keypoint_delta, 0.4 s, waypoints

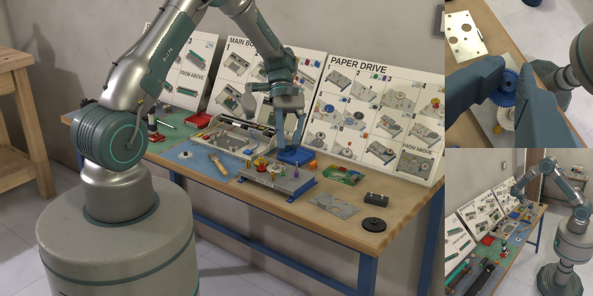R 131 612 1188, -3 70 -71, -100 -5 -1, 18. Base. Camera 741, -3 46 89, 100 6 0

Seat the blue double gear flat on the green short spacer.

R460506494567493522585489490 B500500500
